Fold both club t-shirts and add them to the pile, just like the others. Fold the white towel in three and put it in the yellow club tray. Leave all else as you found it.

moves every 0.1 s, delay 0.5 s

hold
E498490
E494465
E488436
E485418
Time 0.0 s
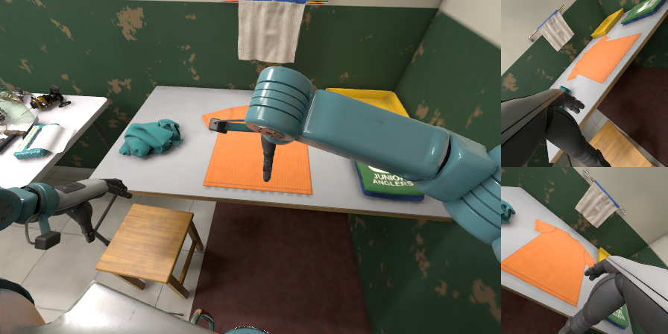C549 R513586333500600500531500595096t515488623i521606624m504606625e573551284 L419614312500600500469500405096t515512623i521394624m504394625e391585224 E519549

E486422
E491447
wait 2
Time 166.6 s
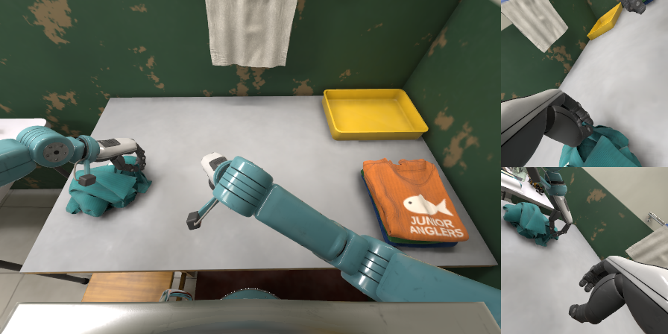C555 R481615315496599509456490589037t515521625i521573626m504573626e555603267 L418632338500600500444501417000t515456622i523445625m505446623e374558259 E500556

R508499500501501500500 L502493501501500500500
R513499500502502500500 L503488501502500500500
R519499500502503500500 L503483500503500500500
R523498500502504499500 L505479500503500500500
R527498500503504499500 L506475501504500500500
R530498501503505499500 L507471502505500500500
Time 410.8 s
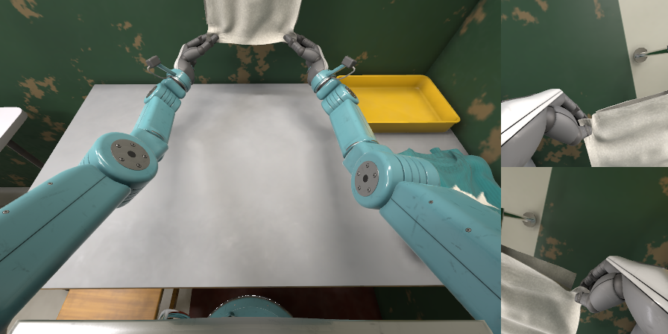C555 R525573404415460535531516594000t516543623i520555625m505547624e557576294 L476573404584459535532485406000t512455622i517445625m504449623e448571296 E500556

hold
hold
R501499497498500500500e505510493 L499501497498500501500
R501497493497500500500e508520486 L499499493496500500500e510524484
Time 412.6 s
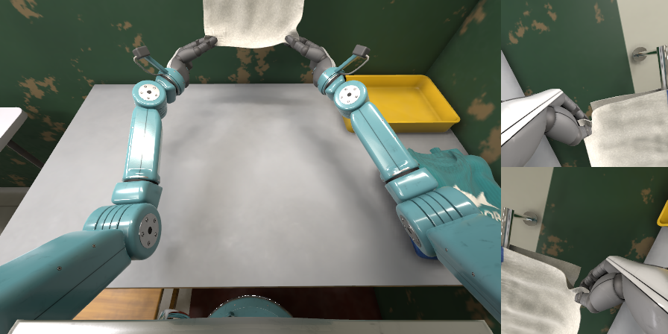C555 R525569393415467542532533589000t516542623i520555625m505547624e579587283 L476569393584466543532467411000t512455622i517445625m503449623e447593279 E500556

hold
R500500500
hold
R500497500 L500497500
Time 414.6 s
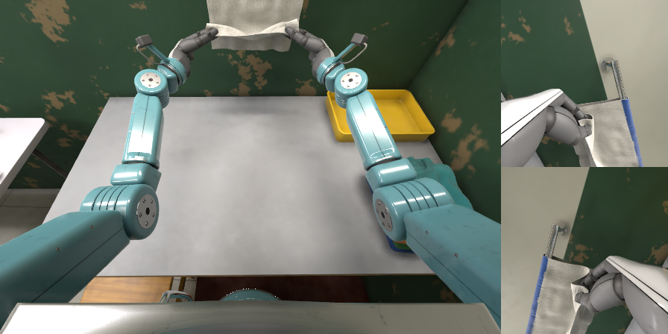C555 R525568401415467542531533589000t516542623i520555624m505547624e567587288 L476568401584466542532468411000t512455622i517445625m503449623e446588287 E500556

hold
hold
hold
R500498498 L500498499
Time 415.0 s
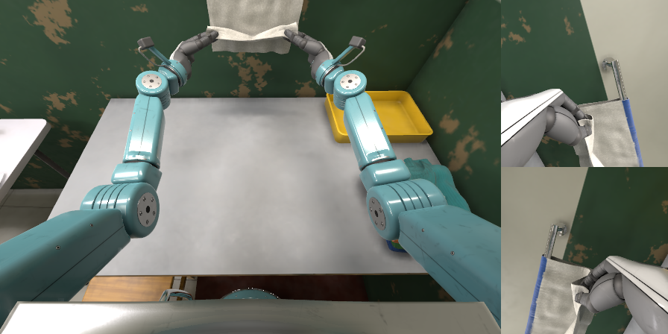C556 R525570401415467542531534589000t516542623i520555624m505547624e566587288 L476569401584467543532467411000t512455622i517445625m503449623e447587287 E500556

R500497496499500500500e509501498 L500497497499500500500e495503497
R500494493498500500500e515501497 L500494493497500500500e491506495
R499491490496500500500e516503495 L500491490496500500500e490508493
R498488485495499500500e510506492 L500488486496501500500e491509491
R499485483494499500500e506508491 L500486483495501500500e490509491
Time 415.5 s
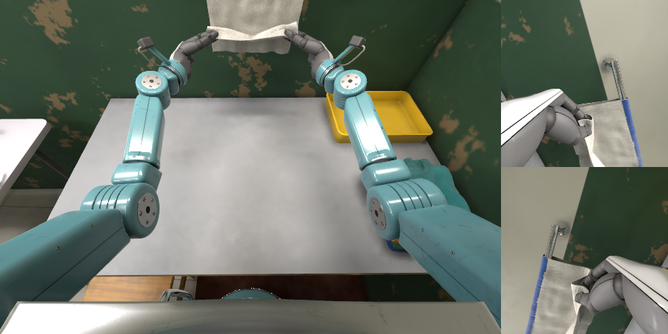C555 R525569401415467542531534589000t516542623i520555624m505547624e566587288 L476569401584467543532467411000t512455622i517445625m503449623e447588287 E500556

R500482481493500500500e507507492 L500481480493500500500e489508491
R500480479493501500500e510504493 L500479479492500500500e487506493
R500478479493500500500e507502496 L500478479492500500500e487502496
R500478480492500500500e502501499 L500478480492501499500e487500499
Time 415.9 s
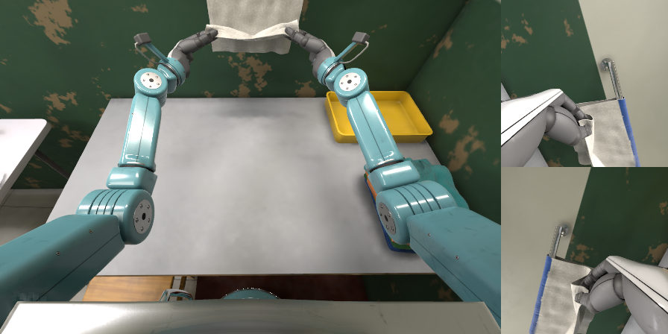C555 R525567399415469543531537588000t516542623i520555624m505547624e571588286 L476567398584468544532464413000t512455622i517445625m503449623e444590285 E500556

R499477482493500500500 L500478482493501499500e487497503
R499476483494500500500 L500477483494500500500e485494505
R499476484t502523489 L500476484496500500500e484493505
R499476485 L501476485e482492506
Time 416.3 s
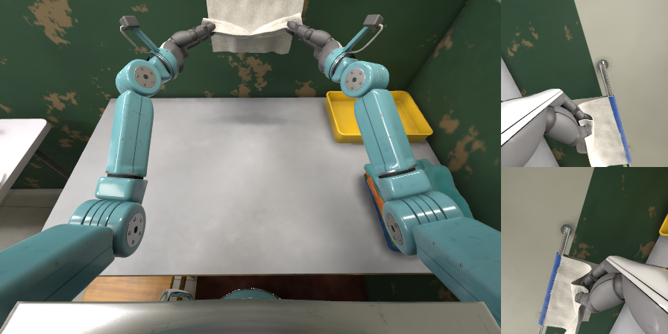C555 R525558389415474546532546583000t516542623i520555624m505547624e574591282 L476559389584474547532454417000t512455622i517445625m503449623e438593281 E500556

R500475486 L501475486e479490507
R500474486 L500474486e483489508
R499473487 L500474487e491490508
R499473487 L501473487
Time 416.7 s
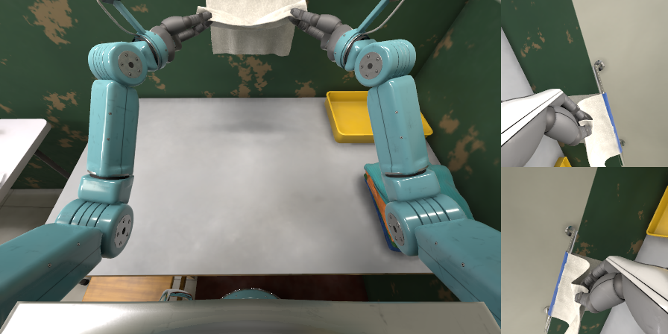C556 R525550382416479549532553578000t516542623i520555625m505547624e574590283 L476550382584478549532447422000t512455622i517445625m503448624e434592281 E500556

R499473487 L501473488
R499473488 L500473488
R499473488 L500472488
R500473488e507483511 L501472488
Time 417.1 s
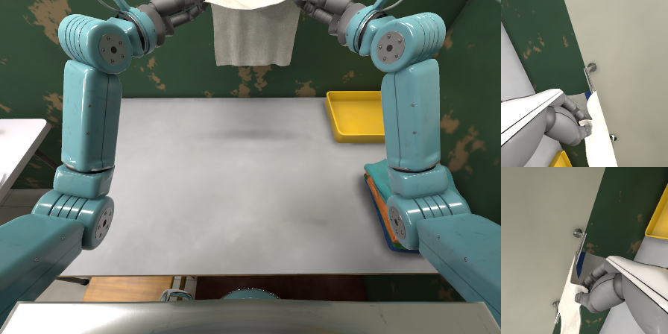C556 R525538375415479549532554578000t516542623i520555624m505547624e575587286 L476538375584478550532446422000t512455622i517445625m503448624e426587285 E500556

R500473488e509481511 L501473488
R500473488 L501473487e497483511
R499473488 L500473488501500500500e492482511
R499473488502499500500 L499473488503500500500e493483510
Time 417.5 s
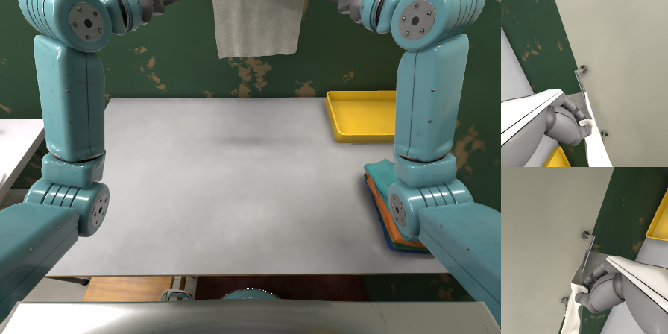C555 R524528371415479549532554578000t516542623i520555624m505547624e574584289 L476528370584478550532446422000t512455622i517445625m503448624e426584288 E500556

R500473488503499500500 L500473488503500500500
R500472488503500500500 L501472488503500500500
R499472488503500500500e503481509 L501472489503501500500
R499473488503500500500e506480508 L500473489503501500500
